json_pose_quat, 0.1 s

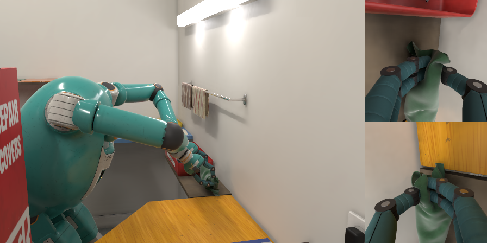R 547 113 761, 70 14 -70, -69 -13 -71, 0, tips 0 -8 146, 12 4 146, -12 7 146. L 513 285 758, 59 11 -80, 79 15 60, 3, tips 0 19 144, 12 0 145, -12 -2 146. Base. Camera 450 -1302 1276, -2 98 -18, 100 2 0
{"right": {"position": [0.547, 0.113, 0.761], "rotation": [0.299, -0.713, 0.586, -0.243], "gripper": 0.000, "thumb": [0.000, -0.008, 0.146], "index": [0.012, 0.004, 0.146], "middle": [-0.012, 0.007, 0.146]}, "left": {"position": [0.513, 0.285, 0.758], "rotation": [0.200, 0.603, 0.733, 0.242], "gripper": 0.003, "thumb": [0.000, 0.019, 0.144], "index": [0.012, 0.000, 0.145], "middle": [-0.012, -0.002, 0.146]}, "base": [0.000, 0.000, 0.000]}

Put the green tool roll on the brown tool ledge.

{"right": {"position": [0.545, 0.113, 0.760], "rotation": [0.293, -0.715, 0.587, -0.243], "thumb": [0.000, 0.016, 0.131], "index": [0.012, -0.013, 0.138], "middle": [-0.012, -0.011, 0.137]}, "left": {"position": [0.511, 0.284, 0.757], "gripper": 0.000, "thumb": [0.000, 0.016, 0.143], "index": [0.012, 0.001, 0.145], "middle": [-0.012, 0.000, 0.145]}}
